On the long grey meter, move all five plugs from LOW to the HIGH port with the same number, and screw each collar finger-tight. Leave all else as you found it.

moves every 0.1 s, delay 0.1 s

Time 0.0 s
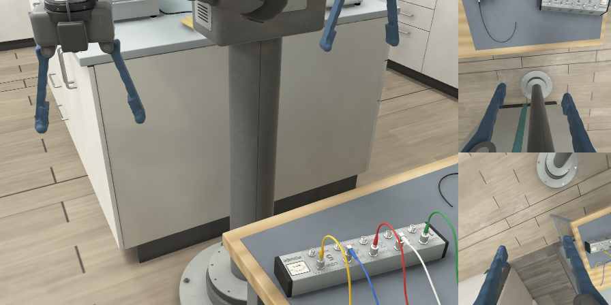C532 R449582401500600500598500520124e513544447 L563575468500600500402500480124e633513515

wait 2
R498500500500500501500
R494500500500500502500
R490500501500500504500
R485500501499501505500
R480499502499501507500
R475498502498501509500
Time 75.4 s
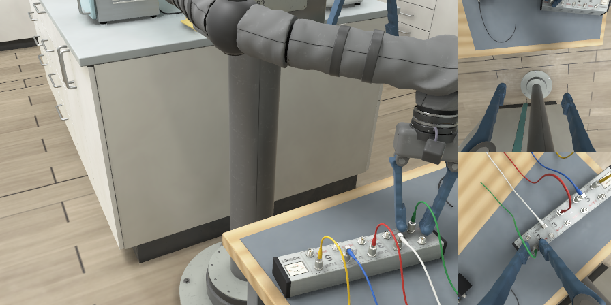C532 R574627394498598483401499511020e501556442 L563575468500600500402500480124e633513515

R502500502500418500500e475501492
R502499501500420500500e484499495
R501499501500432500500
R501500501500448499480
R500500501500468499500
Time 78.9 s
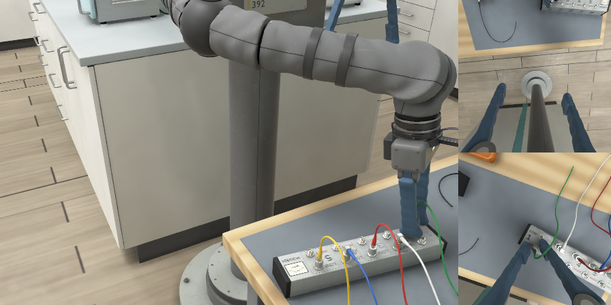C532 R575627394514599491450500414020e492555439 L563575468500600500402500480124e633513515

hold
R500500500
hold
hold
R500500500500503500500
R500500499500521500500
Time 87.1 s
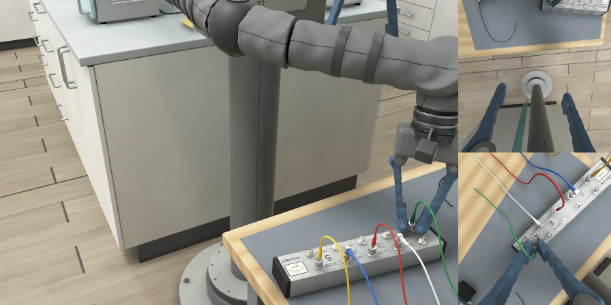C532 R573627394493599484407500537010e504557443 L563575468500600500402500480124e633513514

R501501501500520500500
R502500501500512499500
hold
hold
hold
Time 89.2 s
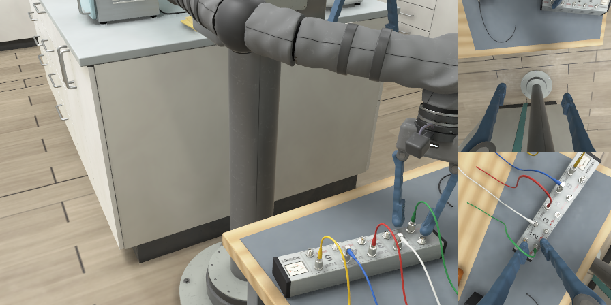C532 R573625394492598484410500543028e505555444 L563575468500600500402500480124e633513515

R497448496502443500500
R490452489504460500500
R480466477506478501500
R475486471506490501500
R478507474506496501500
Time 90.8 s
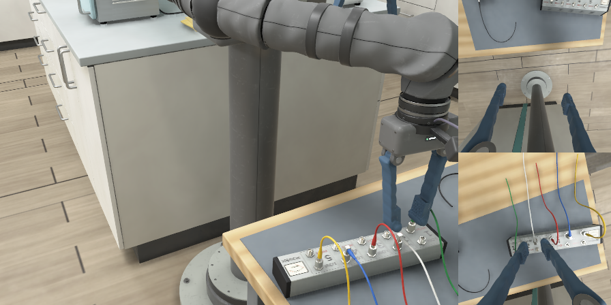C532 R565616384503600492404500471028e497548440 L563575468500600500402500480124e633513515

R499528500500518500500
R499528500500531500500
R499522500500544500500
R499516500500550500500
R500510500500544500500
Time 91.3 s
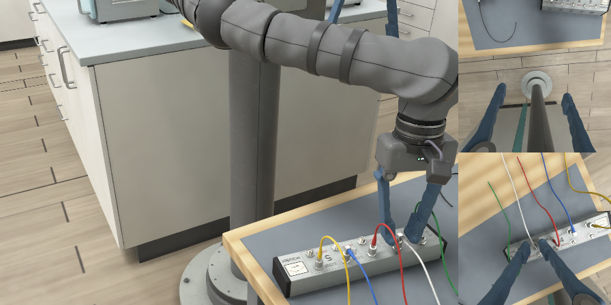C532 R565625384500600491400500498020e499553441 L563575468500600500402500480124e633513515

R500506500500532500480
R500503501500518500500
hold
hold
R500503500500497500500
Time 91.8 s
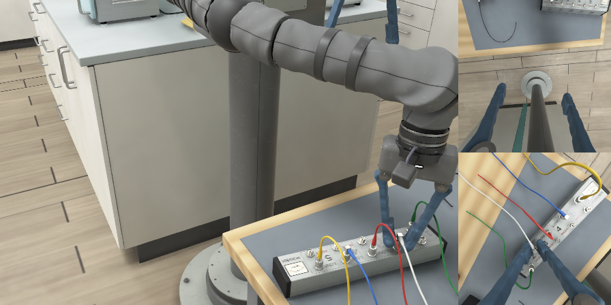C532 R565627384497600492408500540009e503555443 L563575468500600500402500480124e633513515

R500503500500482500500
R501503500500465500500
R501503500500449500500
R501504500500439500500e484503494
R501504500499434500500e485504495
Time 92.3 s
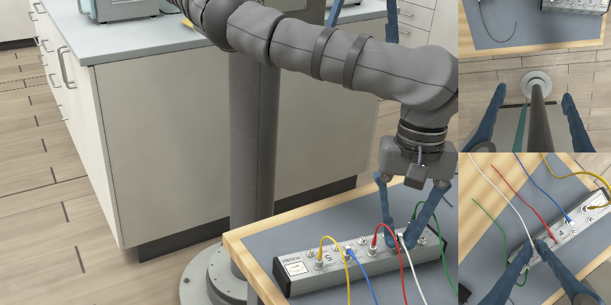C532 R565626384500600492400500506006e499554441 L563575468500600500402500480124e633513515

R501505500499432500500
R501505500499431500500
R501505500499433500500
R500506500499443500500
R500506500499457500514
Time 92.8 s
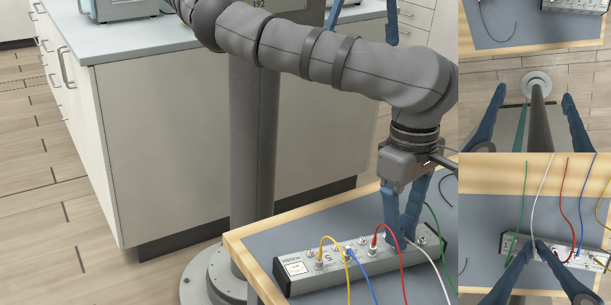C532 R565626384506600494432500426006e496554440 L563575468500600500402500480124e633513515

R500506500500473500500
hold
hold
hold
hold
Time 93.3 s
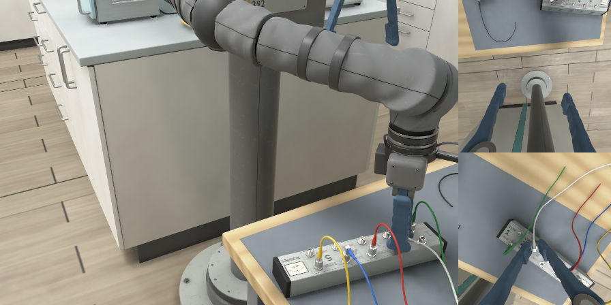C532 R565627385507600497457500410020e497554440 L563575468500600500402500480124e633513515

R500499500499502500500
R500499499499516500500
R500499499500534500500
R500499500500550500500
R499500500500560500500
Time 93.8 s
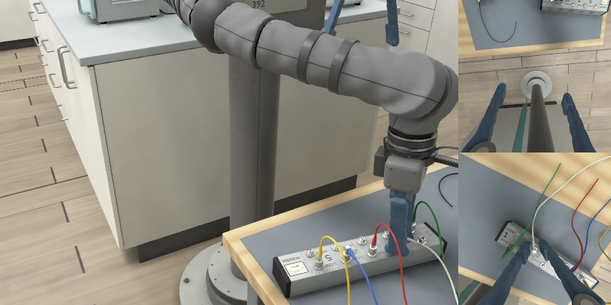C532 R565627384507600495440500420020e496554440 L563575468500600500402500480124e633513515

R499501500500564500500
R499500499500566500500
R499500500500567500500
R499500500500565500500
R499500500500555500500
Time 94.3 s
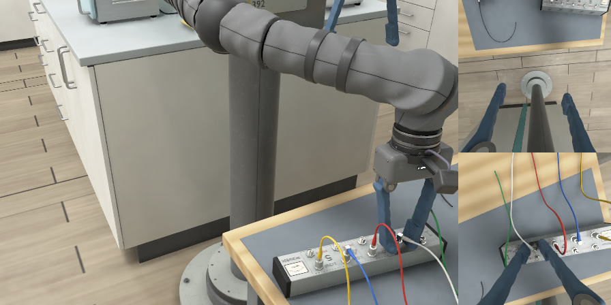C532 R565627384500600492400500493020e500555441 L563575468500600500402500480124e633513515

R500500500500542500480
R500500500500526500500
hold
hold
hold
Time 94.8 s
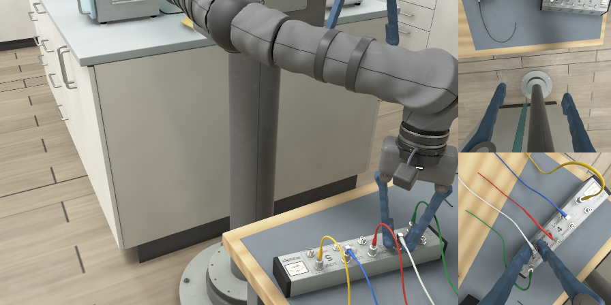C532 R565627384497600492408500538011e503555443 L563575468500600500402500480124e633513515

hold
R500500500500497500500
R500500500500483500500
R500500500500466500500
R500500500499450500500
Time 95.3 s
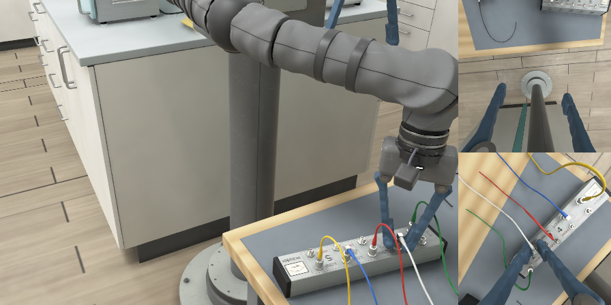C532 R565627384498600492404500526010e502555442 L563575468500600500402500480124e633513515

R501500500499440500500e484502494
R501500500499435500500
R501500500500434500500
R500500501500433500500
R500500501500435500500
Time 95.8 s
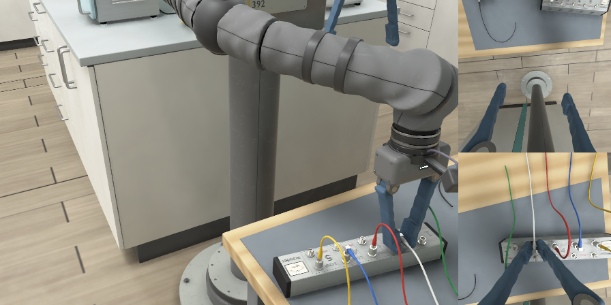C532 R565627384504600492412500453010e497555441 L563575468500600500402500480124e633513515

R500500501500445500500
R500500501500458500510
R500500500500474500500
R499500500
hold
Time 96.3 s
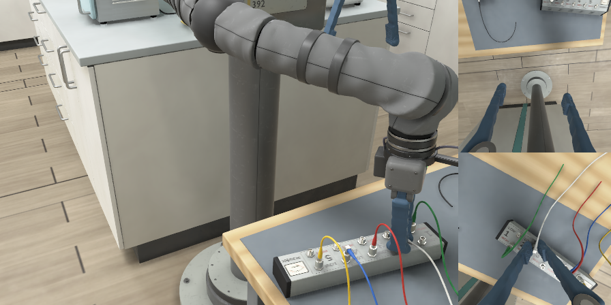C532 R565627385508600497457500410016e496554440 L563575468500600500402500480124e633513515

hold
hold
R501500500500503500500
R500500500500517500500
R500500500500535500500
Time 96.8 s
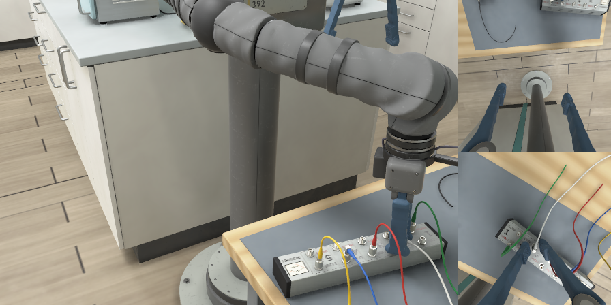C532 R565627384508600497457500410020e496554440 L563575468500600500402500480124e633513515

R500500500500551500500
R499500499500560500500
R500500499500564500500
R499500500500566500500
R499500500500567500500
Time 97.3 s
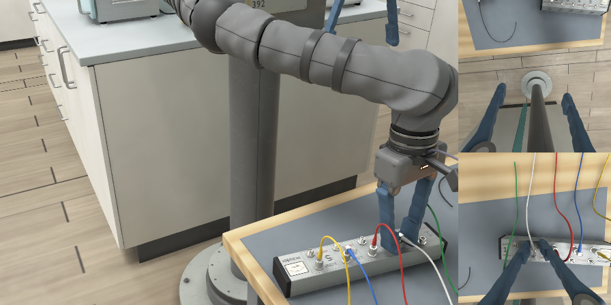C532 R565627384503600492406501467020e497555441 L563575468500600500402500480124e633513515

R499500500500565501500
R500500500500555501500
R500500501500542501480
R499500500500526500500
hold
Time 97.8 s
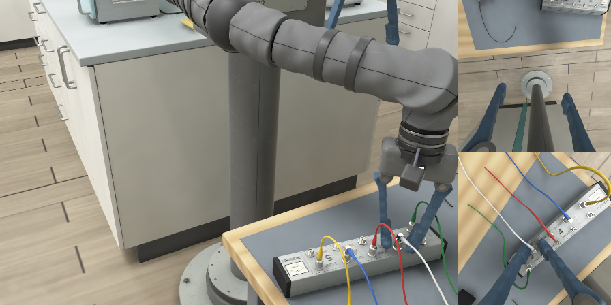C532 R565627384497600492407500535020e503555443 L563575468500600500402500480124e633513515

hold
hold
R500500500
R500500500500497500500
R500500500500483500500
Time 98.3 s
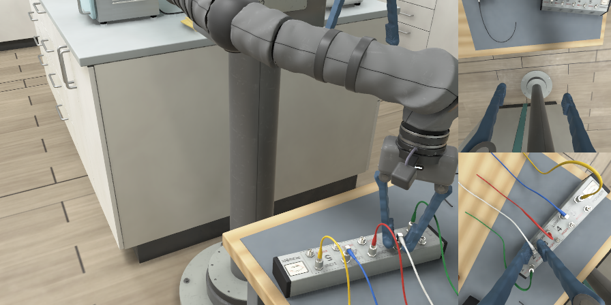C532 R565627384497600492408500539010e503555443 L563575468500600500402500480124e633513515

R501500500500466500500
R501500500500450500500e485502494
R501500500500440500500
R501500500499435500500
R501500500499434500500
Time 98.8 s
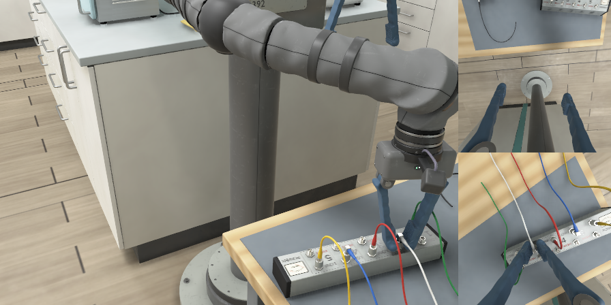C532 R565627384502600492402500479010e498555441 L563575468500600500402500480124e633513515

R501500500500433500500
R500500501500435500500
R500500501500445500500
R500500500500458500500
R500500500500474500500
